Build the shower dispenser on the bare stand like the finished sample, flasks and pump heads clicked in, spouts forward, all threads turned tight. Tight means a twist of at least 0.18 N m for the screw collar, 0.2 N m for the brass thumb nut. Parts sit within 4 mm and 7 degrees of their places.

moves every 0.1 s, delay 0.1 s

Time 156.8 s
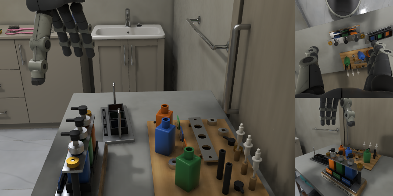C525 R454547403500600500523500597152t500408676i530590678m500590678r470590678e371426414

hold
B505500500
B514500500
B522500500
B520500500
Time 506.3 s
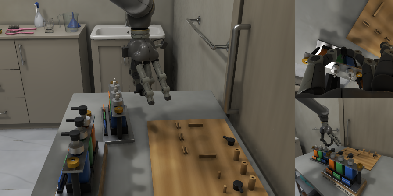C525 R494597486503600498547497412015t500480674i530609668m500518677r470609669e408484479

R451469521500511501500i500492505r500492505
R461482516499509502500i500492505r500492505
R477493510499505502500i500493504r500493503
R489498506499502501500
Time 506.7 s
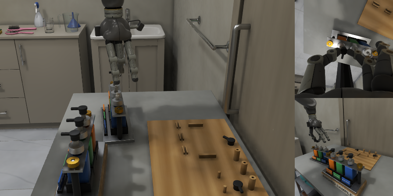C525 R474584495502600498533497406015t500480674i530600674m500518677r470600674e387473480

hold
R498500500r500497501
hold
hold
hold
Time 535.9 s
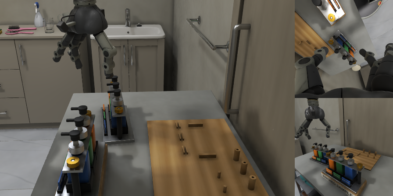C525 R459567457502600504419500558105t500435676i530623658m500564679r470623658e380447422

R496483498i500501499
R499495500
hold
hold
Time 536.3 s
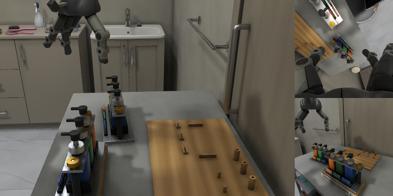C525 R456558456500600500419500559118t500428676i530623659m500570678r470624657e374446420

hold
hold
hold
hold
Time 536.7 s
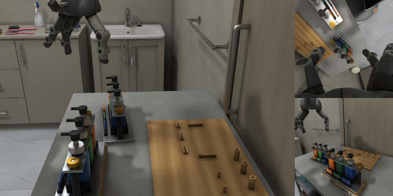C525 R456558456500600500419500558119t500428676i530623658m500570678r470625657e375446421

hold
hold
hold
hold
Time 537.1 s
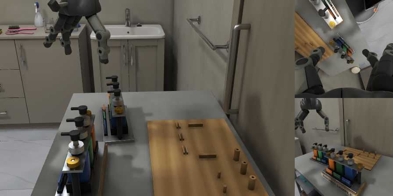C525 R456558456500600500419500558119t500428676i530623658m500570678r470625657e375446421

done
